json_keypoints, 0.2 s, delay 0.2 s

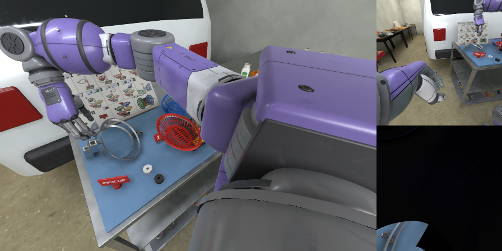R 524 -259 976, 1 -24 -97, -66 73 -19, 48, tips 15 15 124, 24 79 126, 7 78 125, -10 40 66. L 309 333 947, -17 -47 -87, -94 34 0, 15, tips 15 -32 125, 24 -61 125, 7 -62 125, -10 -40 66. Base. Head -69 44. Camera 129 -77 1276, 27 -67 -69, -93 -37 0
{"right": {"points": [522.8, -230.1, 1092.4, 546.9, -283.5, 982.3, 501.9, -233.7, 969.5], "thumb": [14.7, 15.0, 124.2], "index": [23.6, 78.6, 125.8], "middle": [6.6, 78.2, 125.5], "ring": [-10.1, 40.5, 65.6]}, "left": {"points": [329.9, 389.4, 1051.1, 292.9, 339.2, 947.1, 325.7, 327.4, 947.0], "thumb": [15.5, -31.6, 124.8], "index": [23.5, -61.2, 125.3], "middle": [6.6, -61.7, 125.4], "ring": [-10.0, -39.9, 65.9]}, "base": [0.0, 0.0, 0.000], "head": [-1.196, 0.761]}

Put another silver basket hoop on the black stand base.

{"right": {"points": [545.7, -228.6, 1044.0, 588.0, -275.7, 936.5, 532.5, -238.8, 920.4], "thumb": [14.8, 14.8, 124.2], "index": [23.6, 78.7, 125.8], "ring": [-10.2, 40.5, 65.7]}, "left": {"points": [329.9, 389.4, 1051.5, 293.0, 339.1, 947.5, 325.6, 327.3, 947.4], "thumb": [15.4, -31.3, 124.7], "index": [24.0, -61.1, 125.7], "middle": [6.6, -61.0, 125.5], "ring": [-10.0, -39.9, 66.0]}, "base": [0.1, -0.1, 0.000]}
